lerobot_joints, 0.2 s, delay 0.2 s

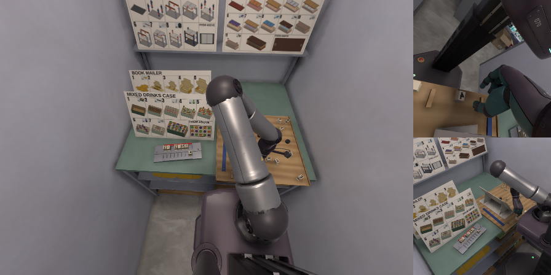R joints -24 61 -50 121 -129 -74 -47, 282 -48 95, 6 16 -98, -93 37 0, 19, tips 15 23 124, 15 71 126, 7 44 74, -10 40 66, -21 39 60. Torso joints 821. Base. Head 3 57. Camera 12 157 843, 54 3 -84, 5 -100 0
{"j1.pos": -24.2, "j2.pos": 60.6, "j3.pos": -50.1, "j4.pos": 120.5, "j5.pos": -129.1, "j6.pos": -73.8, "j7.pos": -46.9, "grip.pos": 20, "thumb_x.pos": 14.9, "thumb_y.pos": 23.1, "thumb_z.pos": 124.3, "index_x.pos": 15.0, "index_y.pos": 70.8, "index_z.pos": 125.6, "middle_x.pos": 6.6, "middle_y.pos": 43.8, "middle_z.pos": 74.0, "ring_x.pos": -9.7, "ring_y.pos": 40.0, "ring_z.pos": 65.8, "little_x.pos": -21.2, "little_y.pos": 39.0, "little_z.pos": 59.7, "t1.pos": 820.8, "forward.pos": 0.0, "left.pos": 0.0, "turn_left.pos": 0.0, "pan.pos": 2.8, "tilt.pos": 57.3}

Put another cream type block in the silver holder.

{"j1.pos": -25.8, "j2.pos": 64.4, "j3.pos": -48.8, "j4.pos": 117.7, "j5.pos": -133.8, "j6.pos": -69.1, "j7.pos": -55.8, "grip.pos": 20, "thumb_x.pos": 14.7, "thumb_y.pos": 22.9, "thumb_z.pos": 124.3, "index_x.pos": 14.9, "index_y.pos": 70.6, "index_z.pos": 125.6, "middle_x.pos": 6.6, "middle_y.pos": 43.2, "middle_z.pos": 73.4, "ring_x.pos": -9.7, "ring_y.pos": 39.9, "ring_z.pos": 65.1, "little_x.pos": -20.8, "little_y.pos": 39.8, "little_z.pos": 59.1, "t1.pos": 820.3, "forward.pos": -0.1, "left.pos": 0.2, "turn_left.pos": 0.0, "pan.pos": 2.7, "tilt.pos": 57.3}
